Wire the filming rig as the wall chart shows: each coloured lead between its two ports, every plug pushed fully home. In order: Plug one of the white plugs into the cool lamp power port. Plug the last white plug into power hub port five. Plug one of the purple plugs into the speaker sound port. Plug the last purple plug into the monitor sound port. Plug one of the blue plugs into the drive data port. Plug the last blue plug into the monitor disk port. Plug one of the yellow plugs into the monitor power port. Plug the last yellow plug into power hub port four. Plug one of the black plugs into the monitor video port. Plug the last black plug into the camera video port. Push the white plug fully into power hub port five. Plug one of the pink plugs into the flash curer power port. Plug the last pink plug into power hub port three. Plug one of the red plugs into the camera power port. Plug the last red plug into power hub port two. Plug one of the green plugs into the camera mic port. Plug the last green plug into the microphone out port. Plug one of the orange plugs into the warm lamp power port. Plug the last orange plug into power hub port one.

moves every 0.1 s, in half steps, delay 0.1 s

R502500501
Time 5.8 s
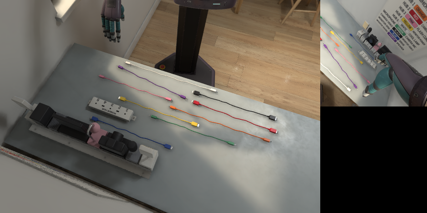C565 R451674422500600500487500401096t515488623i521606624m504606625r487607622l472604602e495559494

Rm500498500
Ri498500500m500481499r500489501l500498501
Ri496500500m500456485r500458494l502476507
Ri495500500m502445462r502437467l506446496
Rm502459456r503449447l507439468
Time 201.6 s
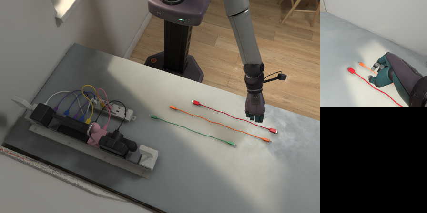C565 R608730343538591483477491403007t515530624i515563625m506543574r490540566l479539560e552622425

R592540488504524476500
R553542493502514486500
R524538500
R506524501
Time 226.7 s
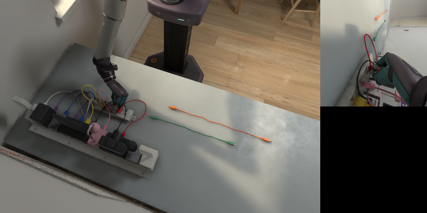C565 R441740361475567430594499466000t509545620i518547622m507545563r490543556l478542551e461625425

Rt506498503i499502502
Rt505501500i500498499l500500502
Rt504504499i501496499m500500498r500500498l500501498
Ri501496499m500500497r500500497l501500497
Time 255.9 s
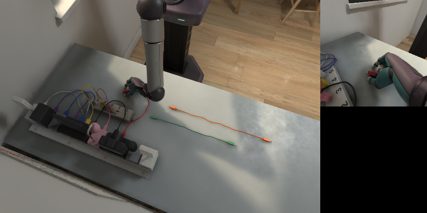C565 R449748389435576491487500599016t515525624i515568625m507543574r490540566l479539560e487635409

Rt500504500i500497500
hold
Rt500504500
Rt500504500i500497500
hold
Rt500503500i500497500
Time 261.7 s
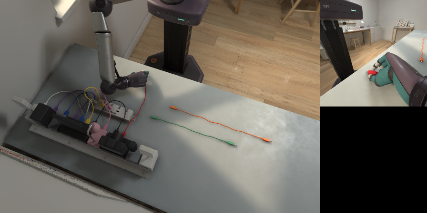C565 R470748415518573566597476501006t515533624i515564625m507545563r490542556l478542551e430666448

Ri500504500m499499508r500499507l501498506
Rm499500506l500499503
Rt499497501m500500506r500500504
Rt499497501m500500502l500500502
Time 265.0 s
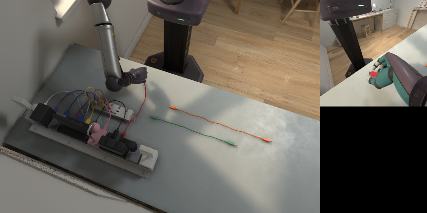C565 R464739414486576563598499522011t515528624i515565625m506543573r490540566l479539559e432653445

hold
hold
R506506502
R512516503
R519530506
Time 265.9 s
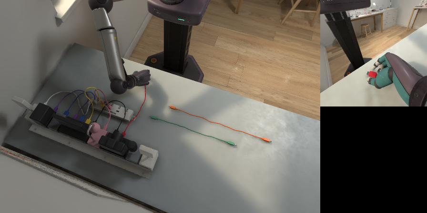C565 R468746415486576563598500522016t515525625i515568626m506543574r490540566l479539559e433657443

R504518502
hold
hold
hold
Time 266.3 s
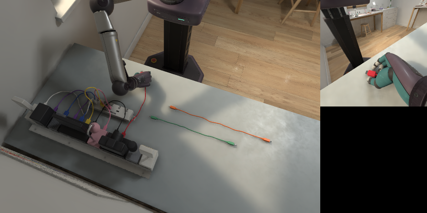C565 R469749415486576563598500522015t516525625i515568626m506543574r490540566l479539559e434660442

Rt499506500i500493500
hold
Rt499506499i500492499
Rt499506499i501491499
Rt499505500
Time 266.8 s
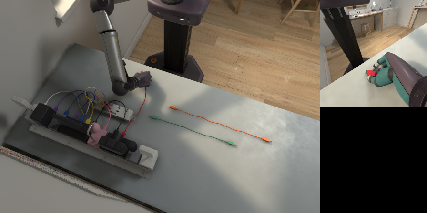C565 R469749415486576563598500522007t516530624i515562626m506543574r490540566l479539559e434660442

Rt500504499i501494498
Rt501515495i503485494m500500498r500500498l500501498
Rt502525490i505475489m500500497r500500497l501500497
Rt502528489i505474488m500500497l501500497
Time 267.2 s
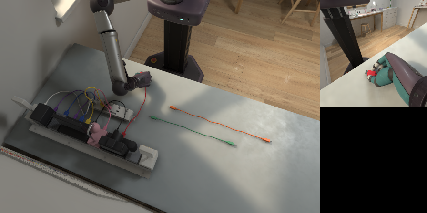C565 R469749415486576563598500522005t516532624i516559625m506543573r490540565l479539558e434660442

Rt501525491i504476490m500500497r500500497l501500497
Rt501522492i504479491m500500497r500500497
Rt500513496i502487496m500500497r500500497l500500498
Rt501515495i500484494m500500497r500500497l500500498
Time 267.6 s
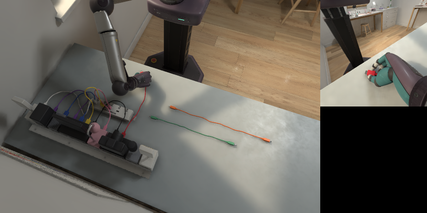C565 R469749415486576563598500522004t516532624i518559626m506543569r490540561l479539555e434660442

Rt501518494i502482493m500500497l500501498
Rt501512496i502487495m500500497r500501497l500501498
R501500503m500500497
R501494503m500500497l500501499
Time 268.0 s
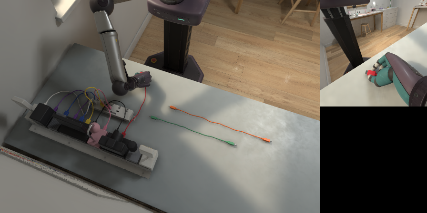C565 R469749415486576563598500522004t516532624i516560626m507544566r491541558l479540552e434660442

R501482503m500501498r499501499l500501499
R496464498496502500500i501487496
R493444491487504499500t501513496m500501499r499501499l500501499
R482434475471512496500
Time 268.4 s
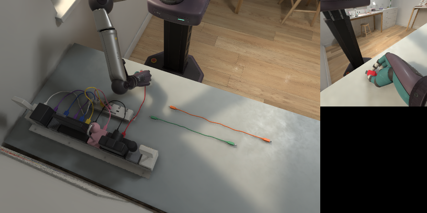C565 R468746415486577562598500521005t516532624i516560625m507544563r490542557l478541551e433658443

R472432455449520491500
R461436439432526490500t501514496i502485495r500501499e457454605
R455440428421530492500t501517495i503483494
R454444426415530494500t502520493i504480492
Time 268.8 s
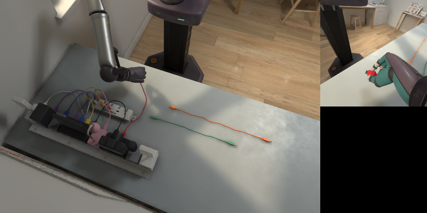C565 R464735406496592538599501510005t516532624i516560626m507545563r490542556l478542551e428649454

R453450423413532499500t502522492i504478491r500501500
R453460421411532503500t503525490i504475488
R453474417412532508500t503527489i504472487
R454488415413532510500i505473487
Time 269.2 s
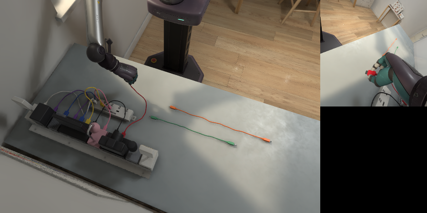C565 R456728391498599489600501491004t516532624i516559625m507545563r490543556l478542551e422646475

R453500412413532515500
R455508413416530518500
R459512415421530521500
R466520422436524518500
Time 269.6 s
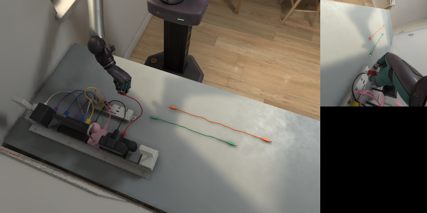C565 R447727374484582445596500473004t516532624i516559625m507545563r490543556l478542551e420655490

R473532436457516514500
R483542453476508509500
R490546467489504504500
R497542481t503524491i504476490
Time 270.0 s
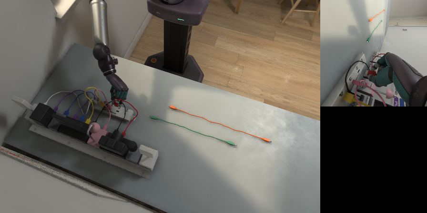C565 R442732363473565429593500464004t516532624i516559625m507545563r490543556l478542551e420669491

R500532491t502516495i503484494
R503520499t502512496i502488496
Rt500513496i500485495
hold
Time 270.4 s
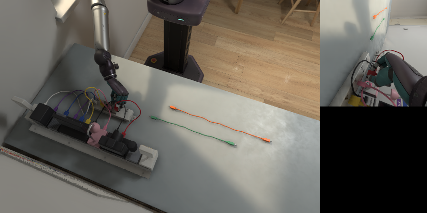C565 R441737361473565429593499464005t516532624i517560626m507545563r490543556l478542551e421676490

R502500501
hold
hold
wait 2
R501502503502502494500
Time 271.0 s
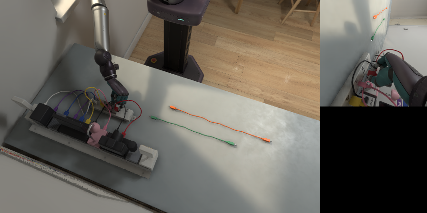C565 R441737361473565429593499464005t515532624i516559626m507545563r490543556l478542551e421676490

R501504503503504488500
R501508503503504488500
R501508503502504490500
R502510501
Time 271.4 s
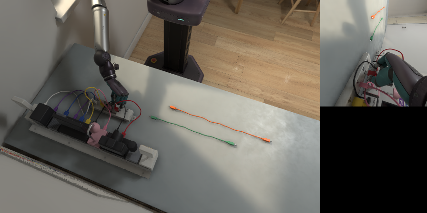C565 R441738361475567430592495462005t515532624i516559626m507545563r490543556l478542551e421678490

R502508501
hold
hold
Rt503517495i503483494
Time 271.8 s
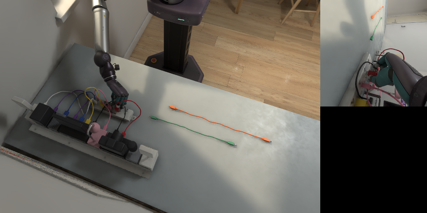C565 R442740361475568431592494461005t514532624i516559626m507545563r490543556l478542551e422679490

Rt503520494i503480492
Rt503522492i504477490
Rt504525491i505475489
Rt504528489i505472487
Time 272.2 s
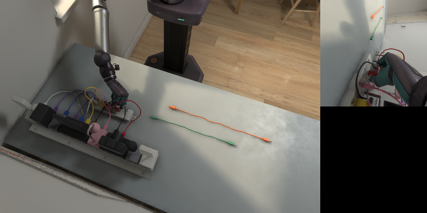C565 R441740361475568431592494461005t514532624i516559626m507545563r490543556l478542551e422679490

R499502502499500497500t505529488i506471486
R497504503495500491500
R494506504494500484500
R491508505492500479500
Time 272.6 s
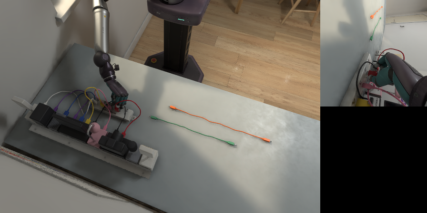C565 R441740361477567430592491461004t513533624i516559626m507545563r490543556l478542551e422681491

R489512504492500479500
R491514505493500482500
R492516503494500489500e515538506
R495518502
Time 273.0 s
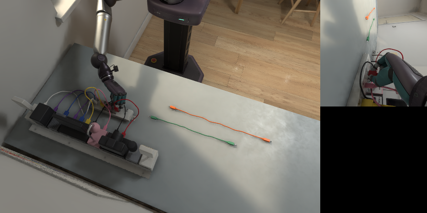C565 R441741362485566426590478462004t513533624i516560626m507545563r490543556l478542551e426692494

R496520498502500501500
R499520497505500509500
R501516498506502511500
hold
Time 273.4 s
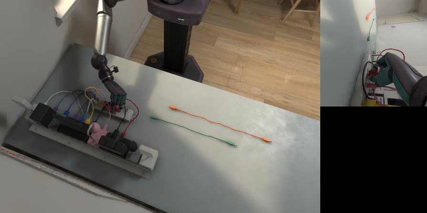C565 R441742362485566426590479463003t511535623i515561626m507545563r490543556l478542551e426694494

R497512501
hold
hold
R497510501503500503500t504513496i503483495
R497510501502500505500t501500500i500499500
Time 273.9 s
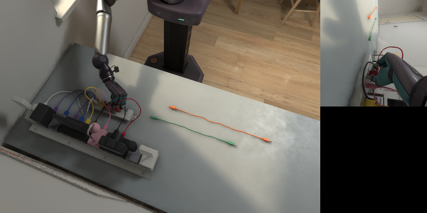C565 R441742362483566427590481462003t510535623i515561626m507545563r490543556l478542551e425691493

R500508500501498507500t500498500i500502500
R503502499500498509500t501495500i500503499
R504494500502498510500t502493501i500504499m500500502r500499502l500499501
R506492502502498512500t504492501m500497504r500500504l501497503
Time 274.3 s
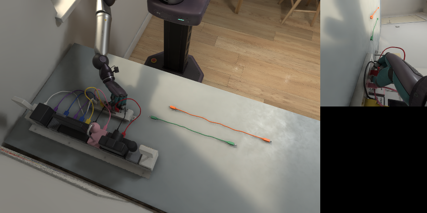C565 R441744362481566427591485462006t510533623i515564626m507545563r490543556l478542551e425690493

R509490510503498514500t505494501i500501499m500499507r500499505l500499504
R511488520502498516500t503498501m500500504r500497505l500499503
R518482534502498516500i500499500m500500503r500497504l500499506
R522474544504498517500t501502500m500500502r500498503
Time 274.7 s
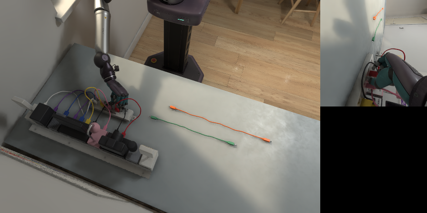C565 R441742363477566428593492463014t514526624i515567625m507543569r490541561l478540554e423684493

R533462549508490512500i500499500r500500502l501500504
R542456544516476509500m500500502r500500502
R555458519530454506500m500500502
R566468494545436506500m499500502r500500501
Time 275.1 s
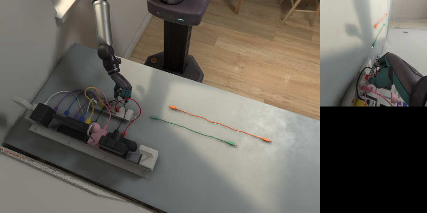C565 R446737370476566429595501468012t515528624i515566625m507543570r490540565l479539559e421672496

R575474473554422510500m499500502
R580476465556416516500m500500502
R585476460555414524500m500501502
R589476460551412529500
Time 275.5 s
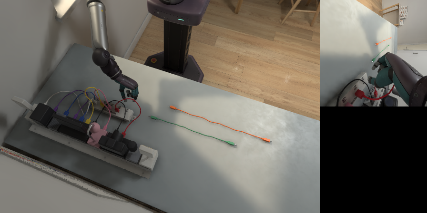C565 R458733369497583445599510510012t515528624i515566625m506543573r490540565l479539560e421661475

R594478460546412535500
R595478461541412542500
R597480461533410545500
R599480462527410549500
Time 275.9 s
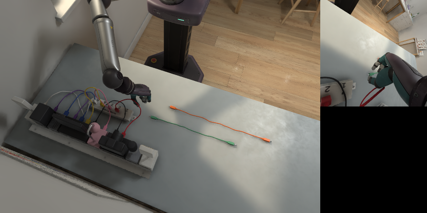C565 R473731363502595470578518560012t515528624i515566625m506544574r490540565l479539560e434652442

R601480463520408550500
R602480466513408551500
R606482467505406548500
R605482469500404546500
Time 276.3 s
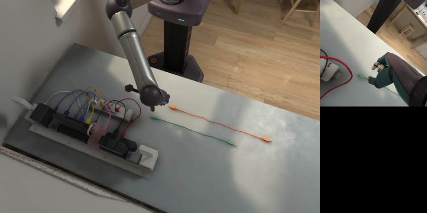C565 R489728357487597480530523593012t515528624i515566625m506544574r490540565l479539560e458647418

R605484469493404541500
R602486470490402537500
R602494470486402533500
R602500470484400528500
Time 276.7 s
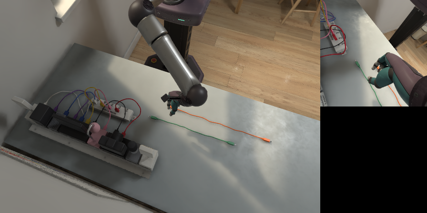C565 R506725351478592467470525592012t515528624i515566625m506544574r490540565l479539560e480642409

R600506469483398523500
R600510469485398520500
R599510467487398516500
R599512467487396514500
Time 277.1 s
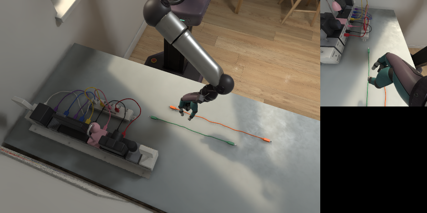C565 R524726344490585449421524556012t515528624i515566625m506544574r490540565l479539560e492638406

R598512464490396513500e520492500
R598510464491396511500e511496500
R599510462493396512500e504500500
R597510461493396512500
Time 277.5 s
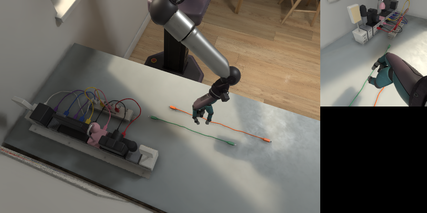C565 R542728337516582446402518499012t515528624i515566625m506544574r490540565l479539560e497636406

R597510461493396512500
R595510461492396514500
R594510460490396513500
R588512462488400512500
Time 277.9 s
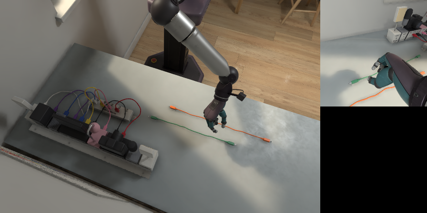C565 R560730331539583460419510442012t515528624i515566625m506544574r490540565l479539560e498636406

R574524469490418509500
R553536477491438505500
R532540487495464502500
R511538494
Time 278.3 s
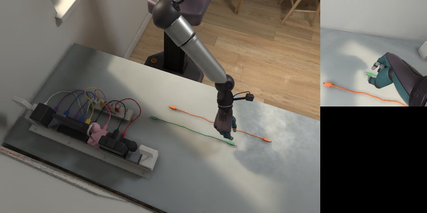C565 R574734326549584478458501409012t515528624i515566625m506544574r490540565l479539560e499640405

R501524498e496532494
Re495522496
hold
hold
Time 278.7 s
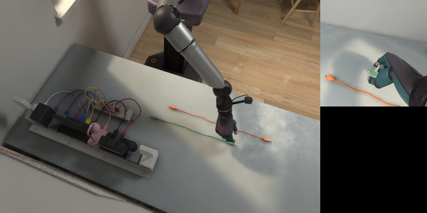C565 R576739325550584481465500406012t515528624i515566625m506544574r490540565l479539560e499645404

hold
hold
hold
R497496503
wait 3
